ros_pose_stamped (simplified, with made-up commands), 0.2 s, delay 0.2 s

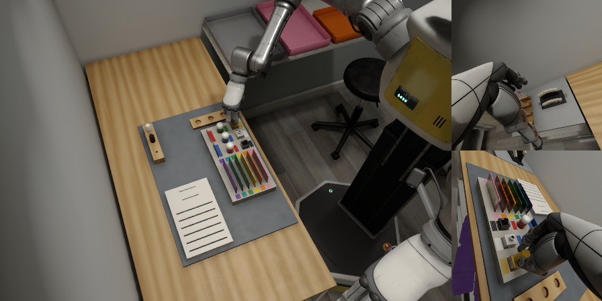R 365 -495 92, 2 3 -100, 85 52 3, 10, tips 16 37 134, 28 61 136, 7 64 135, -11 46 60. L 649 223 556, 0 0 -100, -100 0 0, 104, tips 9 10 133, 25 -112 135, 7 -113 135, -11 -113 131. Base. Camera 920 199 1156, -34 -46 -82, -81 59 0
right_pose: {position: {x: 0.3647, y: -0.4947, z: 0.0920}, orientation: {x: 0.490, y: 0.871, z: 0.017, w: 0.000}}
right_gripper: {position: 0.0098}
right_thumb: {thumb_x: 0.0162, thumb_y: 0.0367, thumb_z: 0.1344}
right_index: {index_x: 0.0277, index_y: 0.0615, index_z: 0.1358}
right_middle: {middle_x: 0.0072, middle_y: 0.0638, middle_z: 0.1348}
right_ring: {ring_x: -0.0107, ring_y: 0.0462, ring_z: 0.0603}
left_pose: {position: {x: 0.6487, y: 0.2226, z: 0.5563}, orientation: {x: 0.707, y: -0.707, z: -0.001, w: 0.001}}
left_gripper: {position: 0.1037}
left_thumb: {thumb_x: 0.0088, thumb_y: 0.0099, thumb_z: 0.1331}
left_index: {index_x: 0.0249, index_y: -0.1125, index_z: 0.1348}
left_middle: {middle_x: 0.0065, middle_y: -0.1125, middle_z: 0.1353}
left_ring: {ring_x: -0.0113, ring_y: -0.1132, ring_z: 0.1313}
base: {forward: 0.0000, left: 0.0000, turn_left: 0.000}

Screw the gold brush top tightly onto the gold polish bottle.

right_pose: {position: {x: 0.3645, y: -0.4948, z: 0.0917}, orientation: {x: 0.760, y: 0.650, z: 0.014, w: 0.013}}
right_gripper: {position: 0.0000}
right_thumb: {thumb_x: 0.0192, thumb_y: 0.0617, thumb_z: 0.1244}
right_index: {index_x: 0.0233, index_y: 0.0480, index_z: 0.1307}
right_middle: {middle_x: 0.0065, middle_y: 0.0536, middle_z: 0.1300}
right_ring: {ring_x: -0.0106, ring_y: 0.0460, ring_z: 0.0605}
left_pose: {position: {x: 0.6471, y: 0.2221, z: 0.5572}, orientation: {x: 0.707, y: -0.707, z: -0.001, w: 0.001}}
base: {forward: 0.0000, left: -0.0001, turn_left: 0.000}
